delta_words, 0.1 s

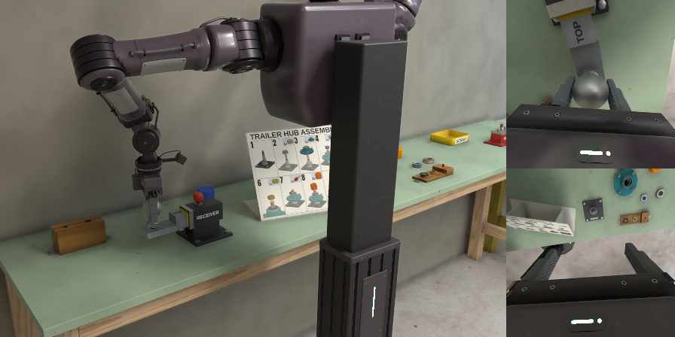R 418 119 1809, 0 100 0, 84 0 55, 110. L -271 552 1296, 0 100 1, 33 1 -94, 50. Base. Camera 658, 0 31 95, 100 0 0

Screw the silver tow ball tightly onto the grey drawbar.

R right 0 tipaway 0 L down 1 tipnear 1 cw 26 close 10 B500500500
